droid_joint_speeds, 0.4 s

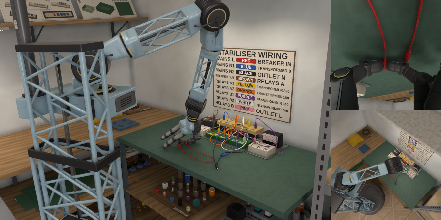R joints 59 66 28 121 133 -1 53, 546 -167 849, 25 34 -91, -64 76 11, 4, tips 0 -17 158, 30 122 159, 0 11 160, -30 123 158. Torso joints 706. Camera -857 -792 1505, 85 45 -29, 45 -89 -5

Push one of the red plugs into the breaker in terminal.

[0.02, -0.02, 0.02, 0.02, 0.00, -0.02, 0.00, 1.00, 0.000, 0.014, -0.008, 0.000, -0.021, 0.016, 0.000, -0.020, -0.014, 0.000, -0.024, 0.018, 0.000]
